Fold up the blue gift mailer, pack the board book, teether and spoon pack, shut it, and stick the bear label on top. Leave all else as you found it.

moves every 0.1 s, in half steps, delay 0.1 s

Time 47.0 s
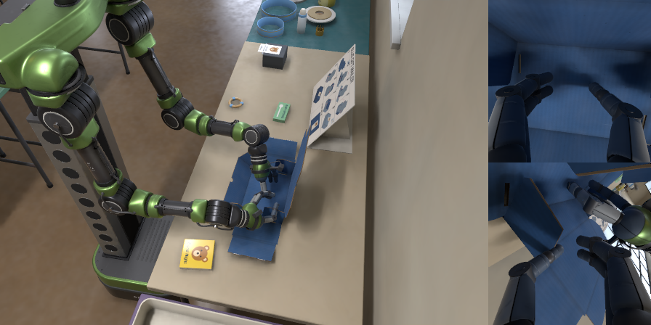C550 R522791446566525571449446567019t500482645i512518646m488518646e392769437 L522808476534594502477510403055t500539647i512467647m488467647e431764532

L468456518495546468500t500495499
Rt500492502 L457480530496560457500
Rt500491502 L455484534499564452500
L455482536504564448500
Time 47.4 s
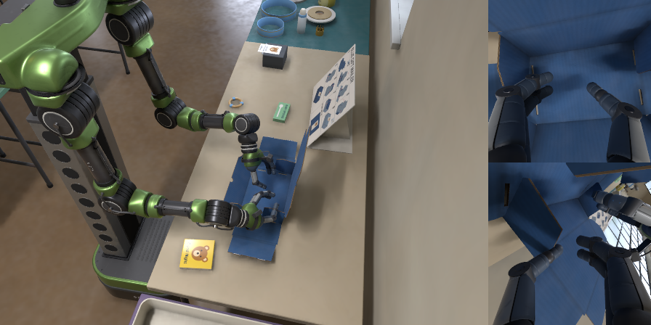C550 R522791446566525571448446567020t500481645i512518646m488518646e392769437 L517798479551585488453515413051t500535646i512467647m488467647e424766537

L455482539507562445500
Rt500492502 L455480539512560444500
L456478538514558445500
Rt500491502 L456474535517558445500
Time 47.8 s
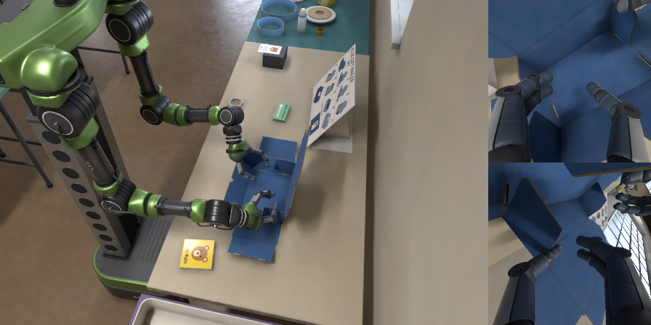C550 R521791446566525571448446567021t500481645i512518646m488518646e392769437 L510794485567568470434535433050t500535646i512467647m488467647e407769545

L457474532520558445500
L458474531522558444500
L461476529524558444500
L465476526526558446500
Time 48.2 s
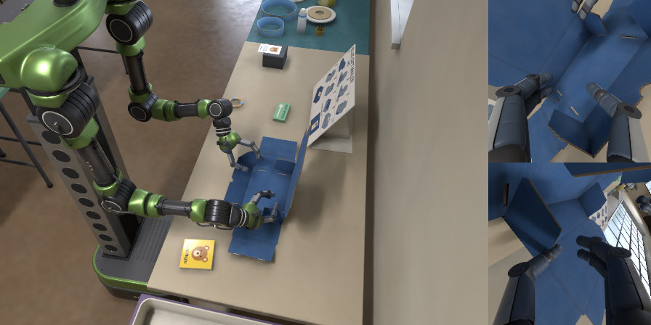C550 R522791446566525571448446567021t500480645i512518646m488518646e392769437 L502789491573546449434569468050t500535646i512467647m488467647e394769550

L466478525527558447500
L470480524527558450500
Rt500491502 L473484524527560450500
L479486525527560450500
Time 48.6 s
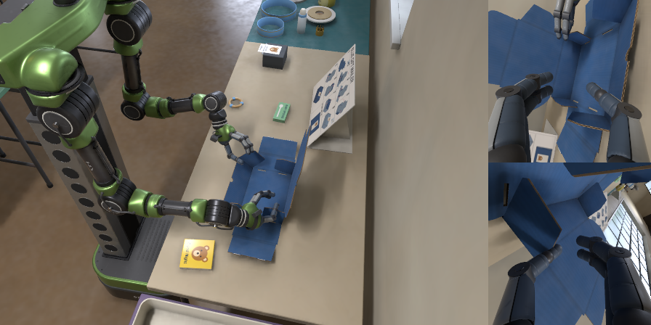C550 R521791446566525571448446567021t500480646i512518646m488518646e392769437 L496785495565534432452588498050t500535646i512467647m488467647e386768551

L481488528528560452500
L488488533528560452500
L495488538528562452500
L505490545528562452500
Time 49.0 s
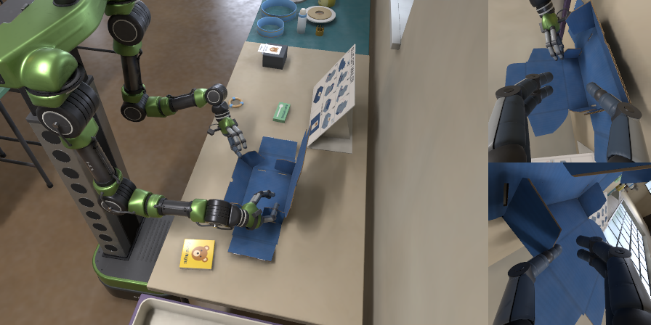C550 R521791446566525571448446567021t500480646i512518646m488518646e392769437 L493782500546530416486595526050t500535646i512467647m488467647e386768549

L509490546525558454500
L508494535516540469500
L504496517509520485500
hold
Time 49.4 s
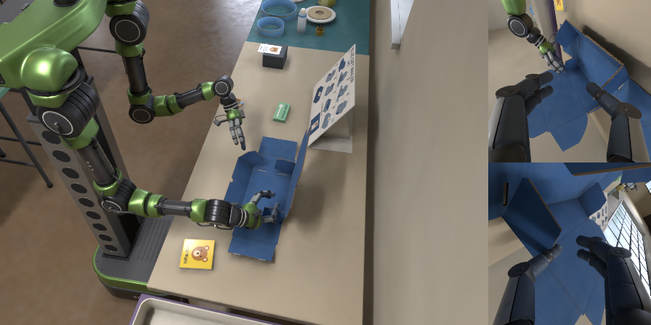C550 R522791446566525571448447567021t500480646i512518646m488518646e392769437 L493781508522534409524589539050t500535646i512467647m488467647e393769547

L499500498
hold
hold
Rt500491501
hold
